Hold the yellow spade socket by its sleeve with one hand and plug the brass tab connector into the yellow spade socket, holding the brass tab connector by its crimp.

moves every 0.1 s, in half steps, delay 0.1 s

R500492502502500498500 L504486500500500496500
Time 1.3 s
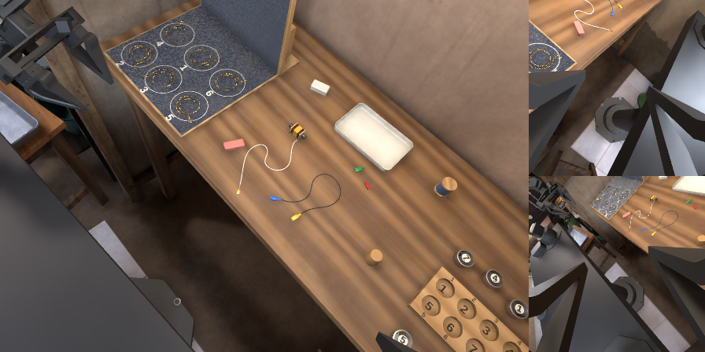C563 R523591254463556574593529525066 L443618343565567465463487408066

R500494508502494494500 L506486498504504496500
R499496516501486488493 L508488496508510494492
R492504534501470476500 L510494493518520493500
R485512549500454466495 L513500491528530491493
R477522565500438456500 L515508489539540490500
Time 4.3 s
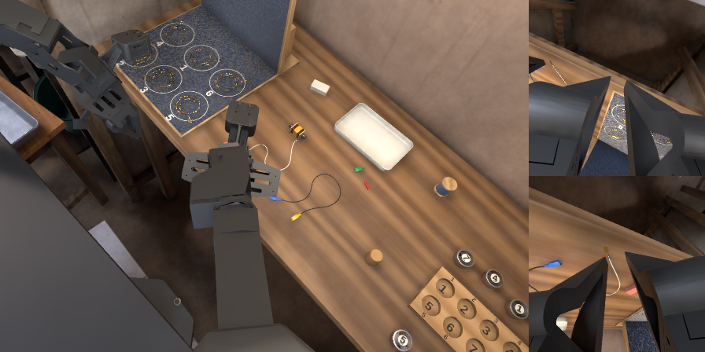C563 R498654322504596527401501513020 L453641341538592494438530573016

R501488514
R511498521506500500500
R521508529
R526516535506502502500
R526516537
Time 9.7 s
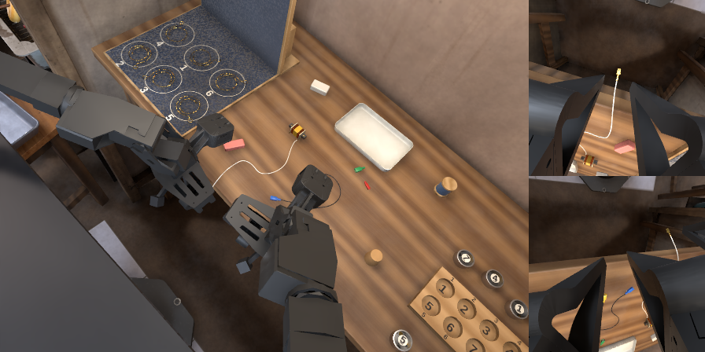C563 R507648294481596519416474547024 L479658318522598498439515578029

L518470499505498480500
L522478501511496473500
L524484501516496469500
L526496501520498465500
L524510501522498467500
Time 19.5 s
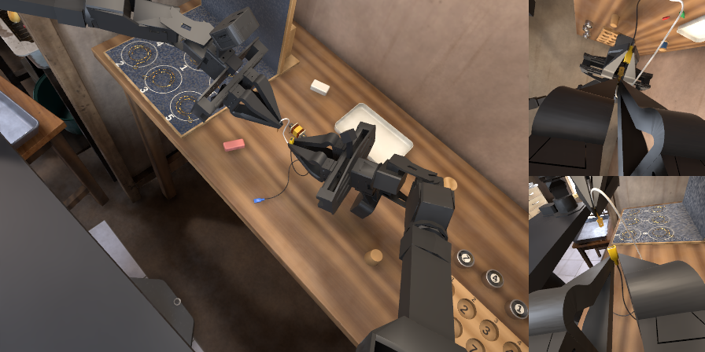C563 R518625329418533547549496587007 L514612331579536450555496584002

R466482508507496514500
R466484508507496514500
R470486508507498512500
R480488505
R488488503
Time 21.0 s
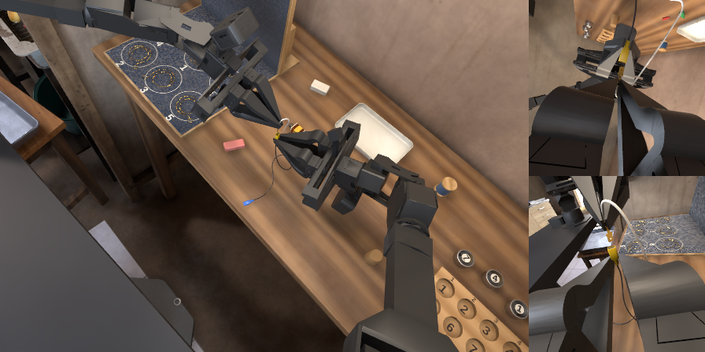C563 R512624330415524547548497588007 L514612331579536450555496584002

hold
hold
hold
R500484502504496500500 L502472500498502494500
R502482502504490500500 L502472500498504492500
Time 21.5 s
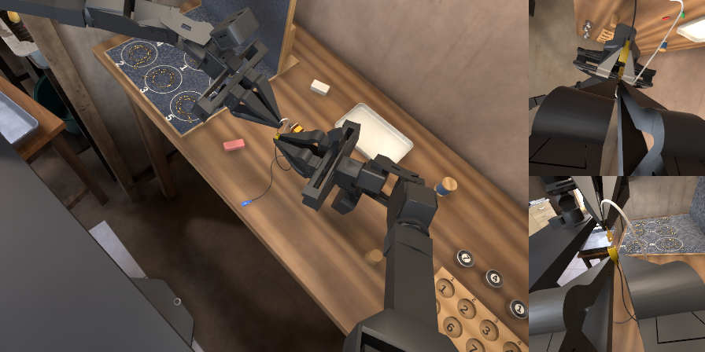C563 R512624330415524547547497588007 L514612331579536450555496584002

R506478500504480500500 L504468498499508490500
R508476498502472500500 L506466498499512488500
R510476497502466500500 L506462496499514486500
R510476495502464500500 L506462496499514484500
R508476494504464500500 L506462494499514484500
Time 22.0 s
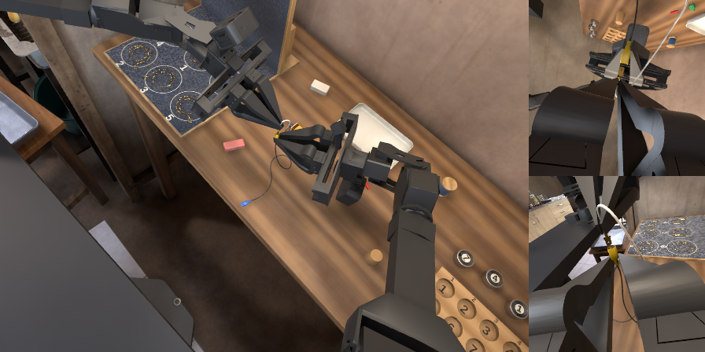C563 R512623330407523530531499595007 L514611329576532444561493579002

R504476494504464500500 L504462492499514486500
R502478494504470500500 L504464494499512488500
R500480496504476500500 L504464496499510488500
R498482498504484498500
hold
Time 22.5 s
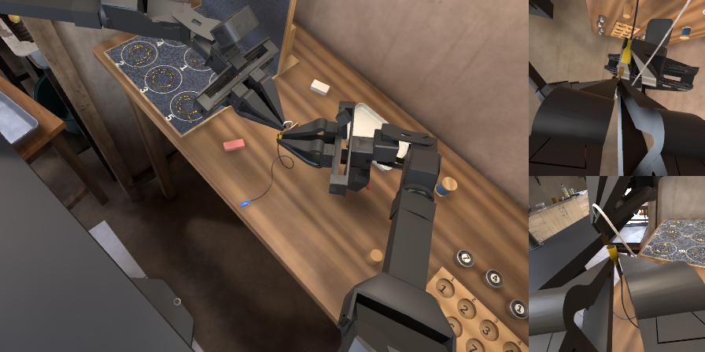C563 R513622328403522512512499599007 L515610328573528438567490574002

hold
hold
hold
hold
hold
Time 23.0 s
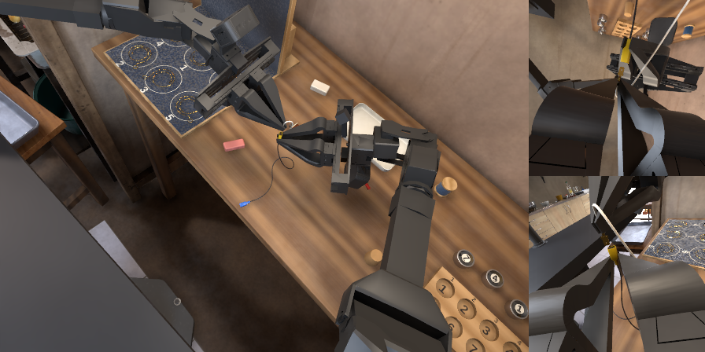C563 R513622328403522511511499599007 L515610328573528438567490574002

R502478500510500499500 L500466502500500494500
R504474500514500497500 L498462502
R506474500518500497500 L498462502502500492500
R508472500518500497500
R508472500514500497500 L498462502502500492500
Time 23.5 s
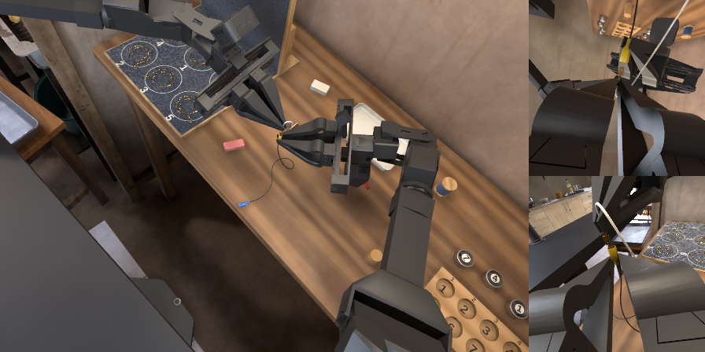C563 R513622328403522511510494599007 L515610328573528438567489573002

hold
hold
hold
R500464502508500500500
R498458502508500502500
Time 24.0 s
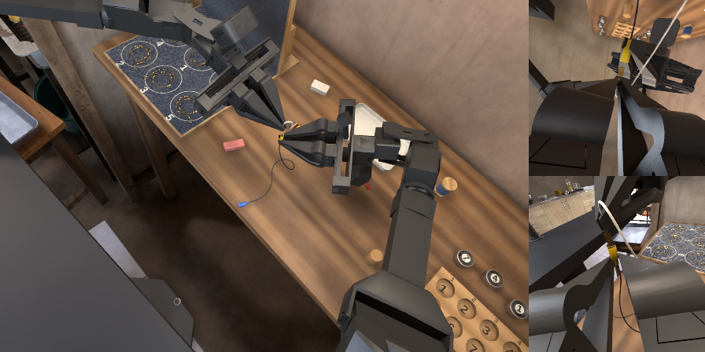C563 R514622328403522512510493599007 L515610328573528438567488573002

R498456500508498504500
R498454500 L498462502500500494500
R498450502510498503500 L498476502502500496500
R496446504512500503500 L498492504502500498500
R492436504516500503500 L498512506504500502500
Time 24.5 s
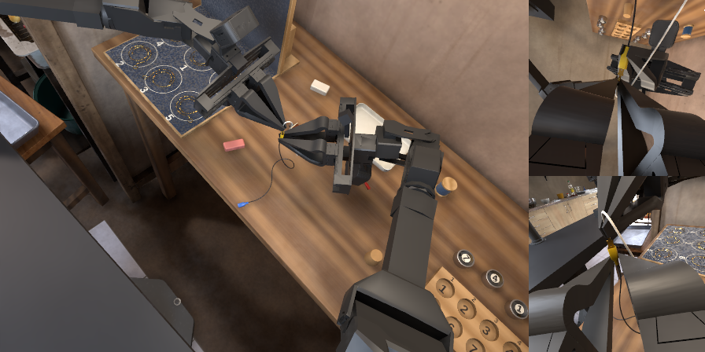C563 R514620328403521511510493599007 L515610328573529438567489573002

R490428503518500505500 L498528508506500504500
R490426503 L498532508
hold
hold
R486412503522498507500 L497560510507500510500
R482396503524498507500 L497586514509500514500
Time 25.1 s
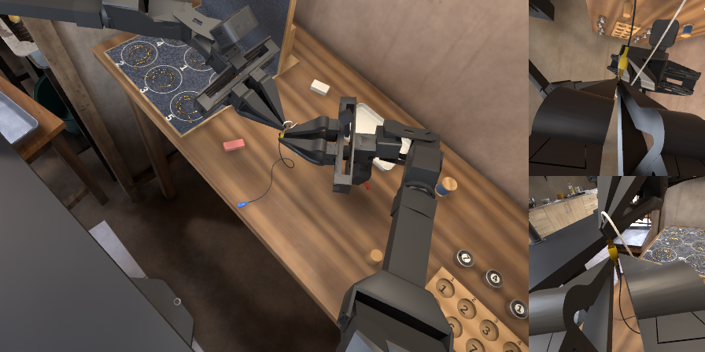C563 R514620328403520511510493599007 L515610328573528438567488573002

R480382503528498509500 L495610516511500519500
R476368503531496512500 L493632520513500523500
R474358501533496512500 L491648522513500527500
R472354501 L489658523513500529500
R474354499534496510500 L489660523513500529500
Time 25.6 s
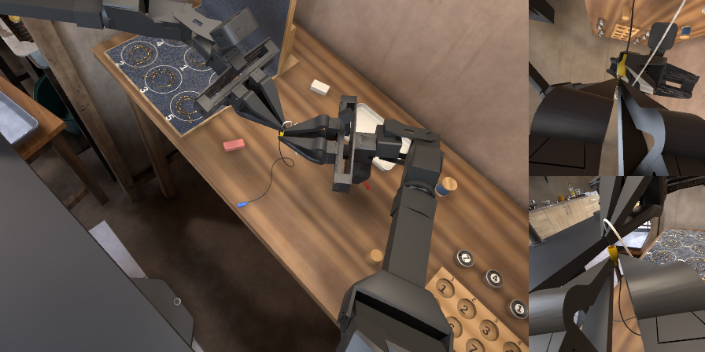C563 R513619329402519512511492599007 L515611328573530438567487573002

R474356499 L489656523
R478376499530496508500 L491624520509500522500
R484400497524498503500 L495584514505500514500
R488424497518498501500 L497542510502500508500
R494450496512498499500 L500500504498500500500
R500474496506500496500 L500456500494500494500
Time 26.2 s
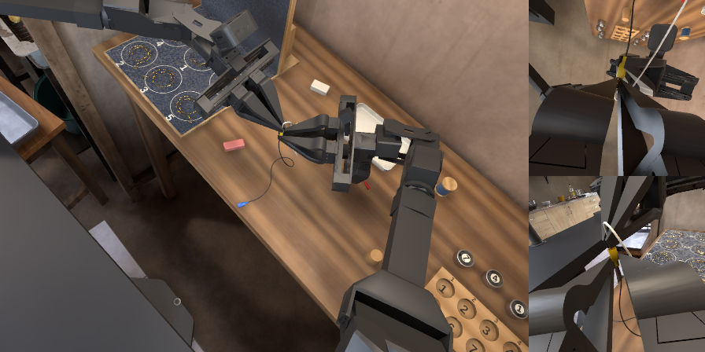C563 R513619329402518512510492599007 L515611328573530438567487573002

R502494496500500494500 L498424496493500488500
R502490496502500494500 L500430496493498490500
R502482498504500494500 L502444498494498492500
R502480498 L502448498
hold
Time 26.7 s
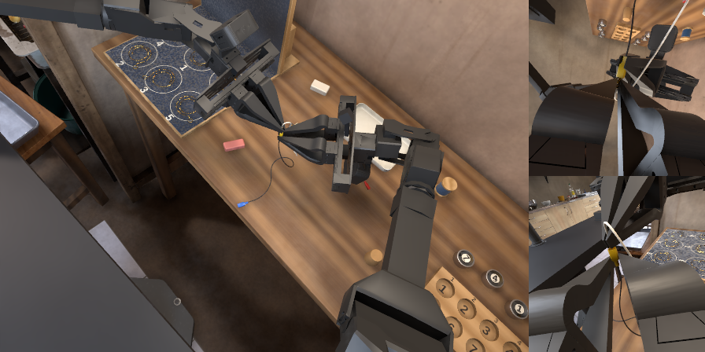C563 R513619328402519511510492599007 L515611328573530438567488573002

hold
L502448498496500492512
hold
hold
R500474500 L500458500498500492500
R500474500 L494458504
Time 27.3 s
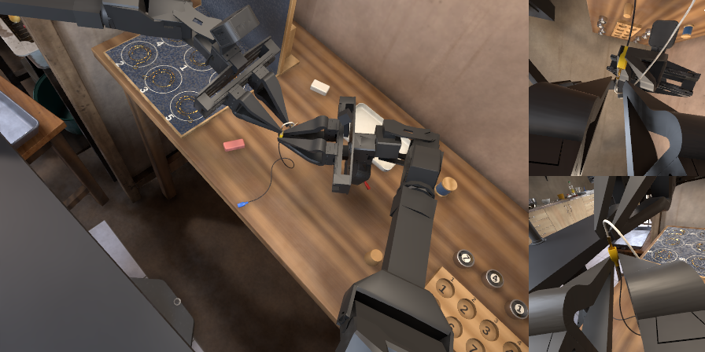C563 R513620328403520511510493599007 L515610328573529438567489573014

L483452511500500492500
R506476498 L463446526500500492503
R520480497506500498500 L438426543
R540490492509496486500 L415414554
R565506483510492466500 L397418559
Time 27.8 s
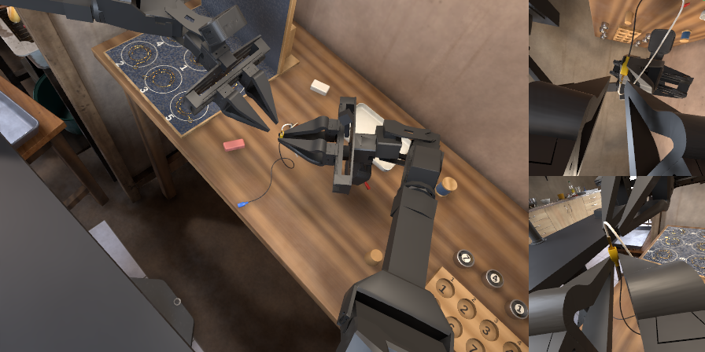C563 R515620328403521510509492599007 L508610332572530437568487572017

R575516480513490445500 L387430554498498492503
R571508482518488427500 L385438546
R559506483518486417500 L398444537
R545504484519484411500 L418450528
R537504484519484411500 L445456517
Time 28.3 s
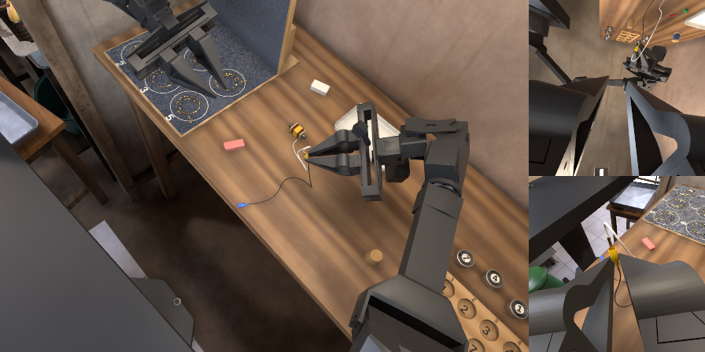C563 R528629323421561504494486599007 L488606341573530438567487573020

R531514486517484411500
R529524485515484413500
R531528486515484413500
R529530485515484413500
R523536485517484413500
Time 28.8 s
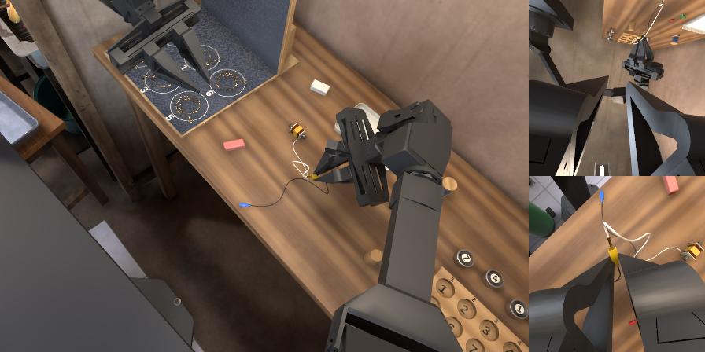C563 R534640319466594502475489596007 L485606342573530438567488573020

R517544485516484417500
R511554485516486423500
R505558484511486438500
R501558486508490460500
R500540492505492478500
